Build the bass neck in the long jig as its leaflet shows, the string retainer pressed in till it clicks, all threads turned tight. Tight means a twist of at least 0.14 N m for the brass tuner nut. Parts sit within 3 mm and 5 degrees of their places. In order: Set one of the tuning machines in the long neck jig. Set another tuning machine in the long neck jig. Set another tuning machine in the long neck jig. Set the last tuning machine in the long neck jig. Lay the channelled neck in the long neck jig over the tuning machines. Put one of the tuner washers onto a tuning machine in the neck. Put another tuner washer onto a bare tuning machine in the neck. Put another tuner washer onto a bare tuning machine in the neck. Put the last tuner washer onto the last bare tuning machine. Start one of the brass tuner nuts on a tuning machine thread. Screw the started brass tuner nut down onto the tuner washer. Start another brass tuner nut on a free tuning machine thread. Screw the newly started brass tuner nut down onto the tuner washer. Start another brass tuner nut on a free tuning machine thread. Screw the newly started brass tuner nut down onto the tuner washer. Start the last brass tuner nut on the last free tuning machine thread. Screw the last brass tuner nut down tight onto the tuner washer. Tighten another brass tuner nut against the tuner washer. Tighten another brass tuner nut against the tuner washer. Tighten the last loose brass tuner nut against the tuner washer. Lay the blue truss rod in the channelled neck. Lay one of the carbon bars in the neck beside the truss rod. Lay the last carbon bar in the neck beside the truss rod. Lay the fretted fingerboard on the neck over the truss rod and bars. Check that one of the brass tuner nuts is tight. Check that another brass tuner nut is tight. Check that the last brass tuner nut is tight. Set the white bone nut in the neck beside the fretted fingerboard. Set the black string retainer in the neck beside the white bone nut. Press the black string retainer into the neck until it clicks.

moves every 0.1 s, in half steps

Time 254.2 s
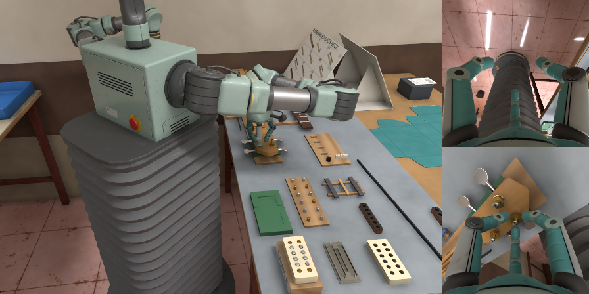C533 R529661506506600501407506463026t500479646i519511647m482510647e574599455 L427630598501600500577499564080t500548647i542476646m459476646e357583588

R499498498492362499500
R499498498492362499500
R500498497492360499500
R500498497492360499500
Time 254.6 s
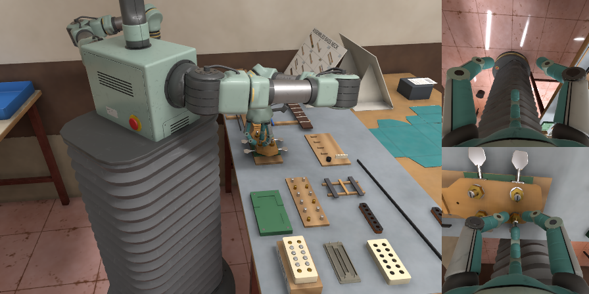C533 R529661506506600500473502404026t500479646i519511647m482510647e574592457 L427630598501600500577499564080t500548647i542476646m459476646e357583588

R500498497492360499500
R500496497492360499500
R500496497492360499500
R500498497492360499500
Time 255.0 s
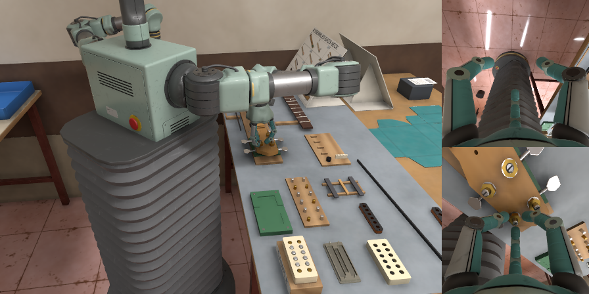C533 R529661506506600500553497415026t500479646i519511647m482510647e574584459 L427630598501600500577499564080t500548647i542476646m459476646e357583588

R499498498492360499500
R499498498492360499500
R500498497492362499500
R500498497492362499500
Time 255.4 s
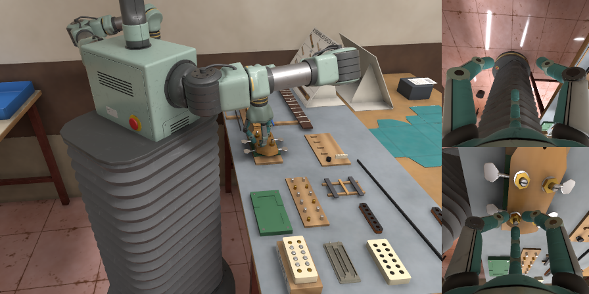C533 R529661506507600500598494482026t500479646i519511647m482510647e573577462 L427630598501600500577499564080t500548647i542476646m459476646e357583588

R500498497492360499500
R500500497492360499500
R500504497492368499500
R500510497494396500500
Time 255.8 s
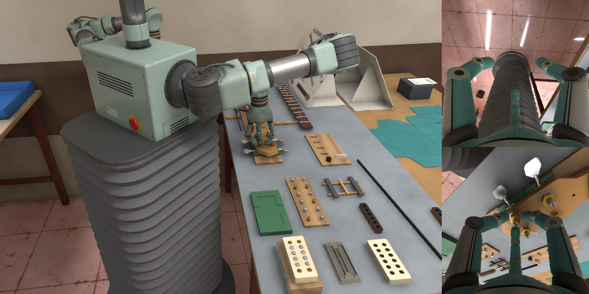C533 R529662506506600501580494559026t500479646i519511647m482510647e572569465 L427630598501600500577499564080t500548647i542476646m459476646e357583588

R500510497494428500500t500504500i495497500m504498500
R500508497497462500500
Rt500504500i495497499m504497500
Rt500502499i496498498m503498498
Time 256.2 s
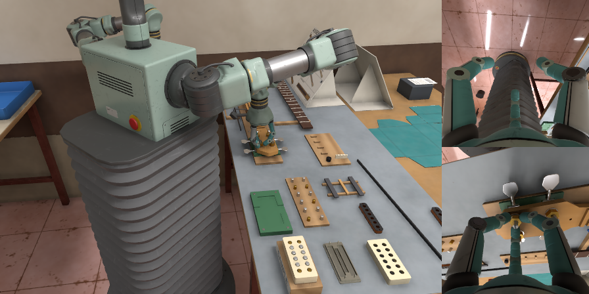C533 R529663506506600500558496582019t500483646i515509647m485509647e571568467 L427630598501600500577499564080t500548647i542476646m459476646e357583588

Rt500507497i490494495m510494495
Rt500512494i484490491m516491491
Rt500514494i482489489m518490490
Rt500513494i482490489m517490490
Rt500513493m517490489
Rt500513493i481490488
Rt500514493i481489488m518490489
Rm518490488
Rt500514492i480489487m519489488
hold
hold
R499496496
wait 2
R500496497501514502500
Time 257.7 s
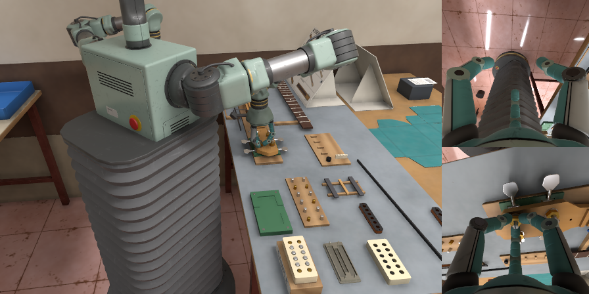C533 R529663506506600501557496582013t500485645i513508646m487507646e571568467 L427630598501600500577499564080t500548647i542476646m459476646e357583588

R500496497503532500500
R500498497506572500500
R497498497507608499500
R499496498508636501500
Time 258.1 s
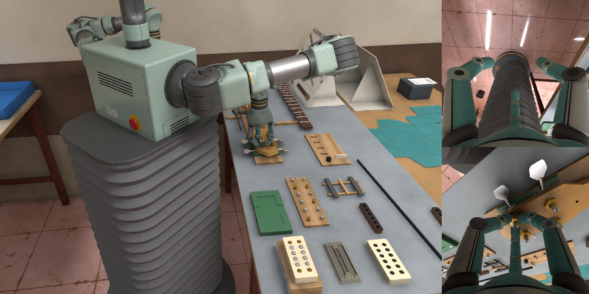C533 R529664506507600501587494549013t500486645i513507646m487508646e572571465 L427630598501600500577499564080t500548647i542476646m459476646e357583588

R500496497508646501500
R500498497510648502500
R500498497510648502500
R500498497510648502500
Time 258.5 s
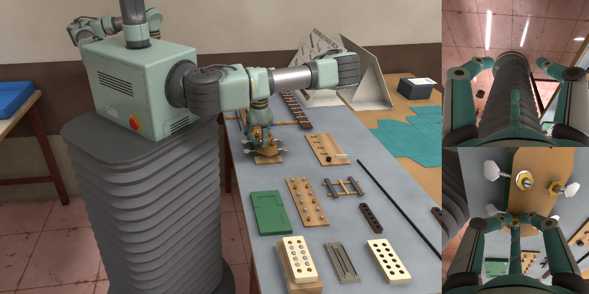C533 R529664506506600500594495465013t500485645i513507646m488508646e574580461 L427630598501600500577499564080t500548647i542476646m459476646e357583588

R500496497508648501500
R500498497508648501500
R499498498510648499500
R499498498510648499500
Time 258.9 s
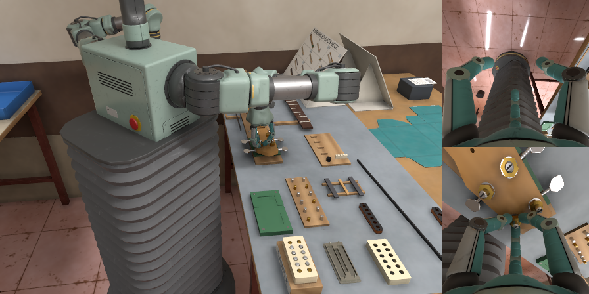C533 R529664506506600500533498406013t500485645i513507646m488507645e574589458 L427630598501600500577499564080t500548647i542476646m459476646e357583588

R499496498510646499500e498542491
R500496497508646501500
R500498497508646501500
R500498497508648501500
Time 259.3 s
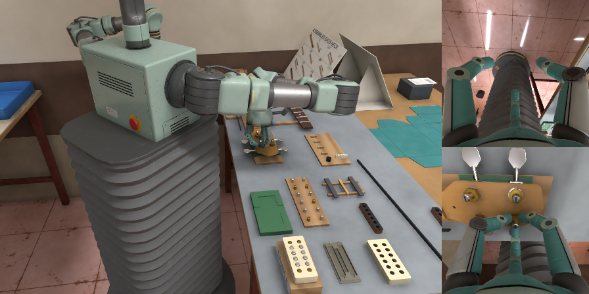C533 R529664506506600500450503414013t500485645i513507646m488507645e574597455 L427630598501600500577499564080t500548647i542476646m459476646e357583588

R500498497510648499500i479490487m517489489
R500498497510648499500
R499498496510648499500
R499498496508648501500
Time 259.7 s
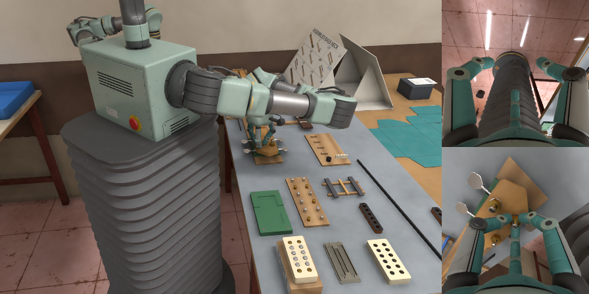C533 R529664506506600501402506483013t500485645i513507646m488507645e573605453 L427630598501600500577499564080t500548647i542476646m459476646e357583588

R499498496508648501500
R500498497508648501500
R500498497508648501500
R499498496508648501500
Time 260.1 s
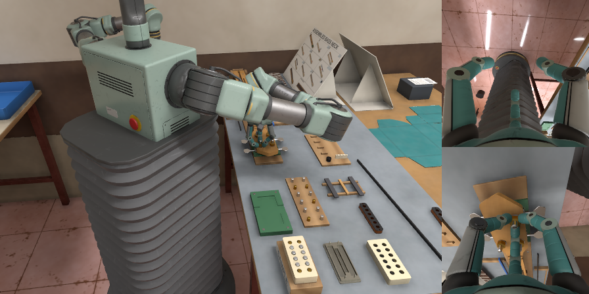C533 R529664506506600501424504565013t500485645i512507646m487507645e570614452 L427630598501600500577499564080t500548647i542476646m459476646e357583588

R499498496508640501500t500511495i485492491m514492492
R499496496507598499500t500504499i495497498m505497498
R499496496504552499500t500499500i501500500m499500500e495504504
Rt500498500i502501500m499501500
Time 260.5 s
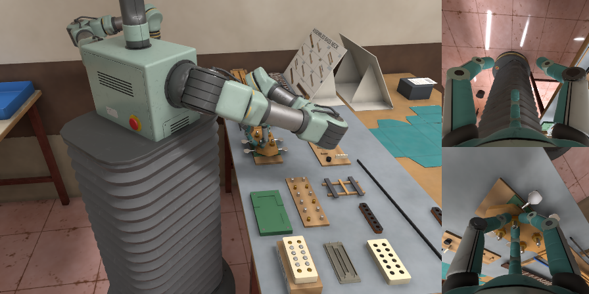C533 R529663506506600501468501595016t500484646i513507646m486508646e568620452 L427630598501600500577499564080t500548647i542476646m459476646e357583588

R500496497500502500500t500497499i502501499m498501499
Ri502501500m499500499
Rt500499500
hold
R499498498500496500500t500501500
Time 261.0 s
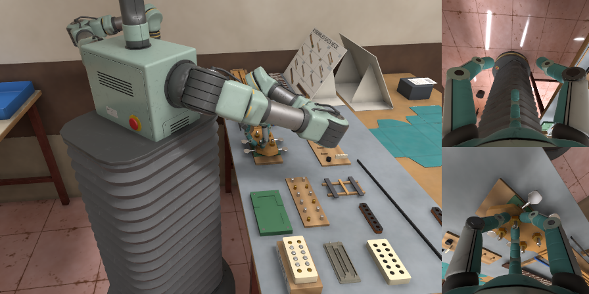C533 R529663506506600501469501595021t500481645i515509646m484509646e568619452 L427630598501600500577499564080t500548647i542476646m459476646e357583588

R500492500500484500500
R500488500497462500500
R502484499496426498500e518454505
R500488497493392498500t500499501i502501501m499501501e521440508
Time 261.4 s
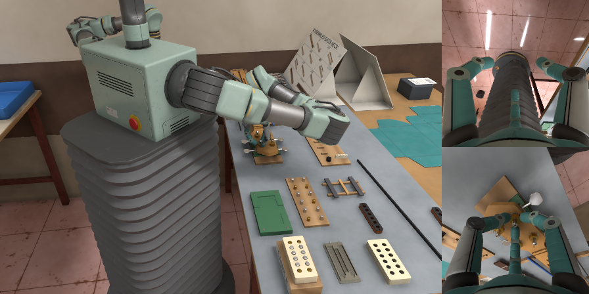C533 R529662506506600501452502587020t500482645i516509646m484509645e569616453 L427630598501600500577499564080t500548647i542476646m459476646e357583588

R500492497492370499500t500498501i502501500m498501501
R500496497492362499500t500498501i502501500
R500496497492360499500m499501500
R500496497492360499500t500499500
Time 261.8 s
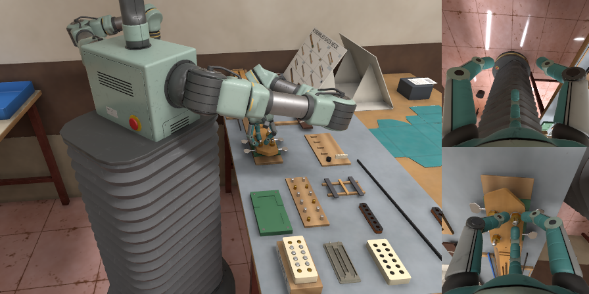C533 R529661506506600501404506527024t500480646i518510646m482510646e572606454 L427630598501600500577499564080t500548647i542476646m459476646e357583588

R500498497492360499500t500499500
R499498498492360499500
R499498498492360499500
R499498498492360499500
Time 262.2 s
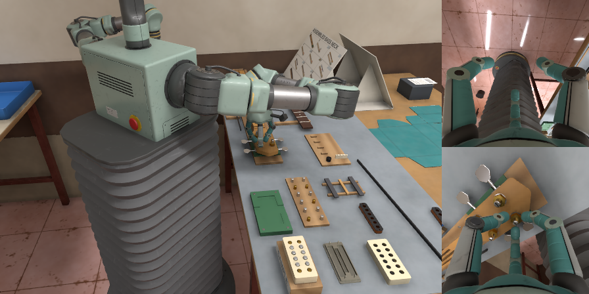C533 R529661506506600501410506457025t500479646i518510646m482510646e574598455 L427630598501600500577499564080t500548647i542476646m459476646e357583588

R500498497492360499500
R500498497492360499500
R500496497492360499500
R500498497492360499500
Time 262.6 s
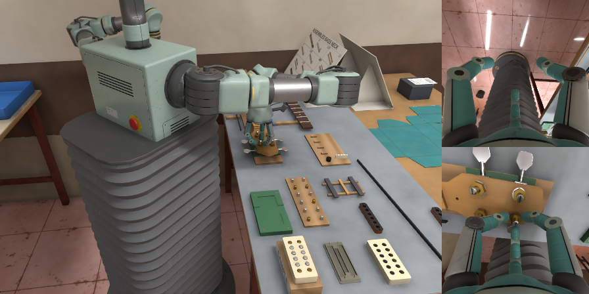C533 R529661506506600501481502402025t500479646i518510646m482510646e574590457 L427630598501600500577499564080t500548647i542476646m459476646e357583588

R500498497492360499500
R500498497492360499500
R500498497492360499500
R500498497492360499500
